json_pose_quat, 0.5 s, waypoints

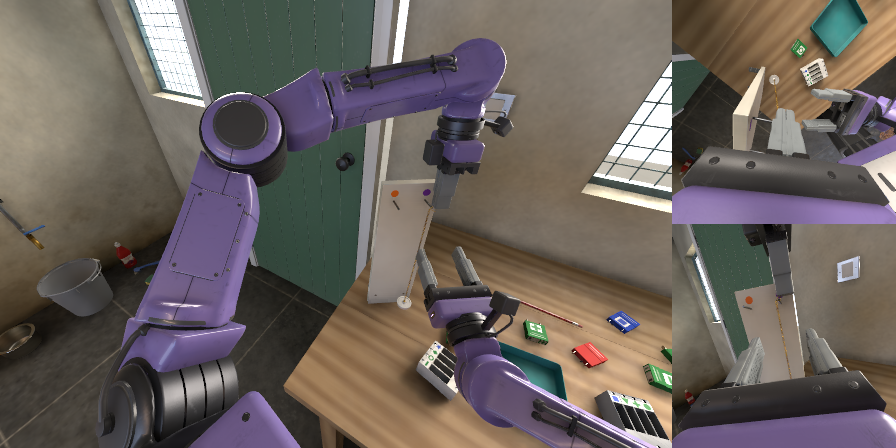R 499 156 308, 66 73 17, 74 -67 0, 60. L 557 202 384, -7 -8 -99, -66 -74 10, 0. Base. Camera 112 59 670, 56 53 -63, 69 -73 0
{"right": {"position": [0.499, 0.156, 0.308], "rotation": [0.310, -0.587, -0.262, -0.701], "gripper": 0.060}, "left": {"position": [0.557, 0.202, 0.384], "rotation": [0.048, 0.933, -0.355, -0.019], "gripper": 0.000}, "base": [0.000, 0.000, 0.000]}

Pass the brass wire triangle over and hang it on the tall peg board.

{"left": {"position": [0.563, 0.211, 0.382], "rotation": [0.048, 0.933, -0.356, -0.019]}}
